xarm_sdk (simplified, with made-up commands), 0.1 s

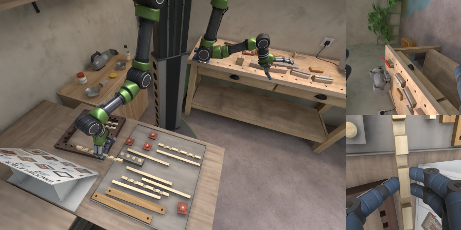R 324 -631 103, 27 -21 -94, 68 -65 34, 7, tips 0 -11 144, 12 14 146, -12 13 147. L 402 520 317, 66 62 -42, -31 -28 -91, 126, tips 0 75 145, 12 -74 147, -12 -74 147. Base. Camera 835 -545 882, -56 35 -75, 49 87 4
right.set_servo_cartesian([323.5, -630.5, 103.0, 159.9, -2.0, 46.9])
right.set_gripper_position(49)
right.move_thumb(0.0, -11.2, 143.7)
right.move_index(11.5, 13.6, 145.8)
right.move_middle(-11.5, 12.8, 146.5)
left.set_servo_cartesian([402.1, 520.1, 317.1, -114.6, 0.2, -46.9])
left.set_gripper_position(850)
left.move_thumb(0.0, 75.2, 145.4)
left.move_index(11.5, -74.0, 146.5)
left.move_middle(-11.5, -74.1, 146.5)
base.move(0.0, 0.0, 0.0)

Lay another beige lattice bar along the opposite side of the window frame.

right.set_servo_cartesian([265.9, -664.9, 102.9, 164.0, -1.8, 46.8])
right.set_gripper_position(0)
right.move_thumb(0.0, 14.8, 128.7)
right.move_index(11.5, -9.6, 134.4)
right.move_middle(-11.5, -12.4, 133.4)
left.set_servo_cartesian([402.1, 520.2, 317.0, -114.6, 0.1, -46.8])
left.move_index(11.5, -74.1, 146.5)
base.move(-0.1, -0.1, 0.0)
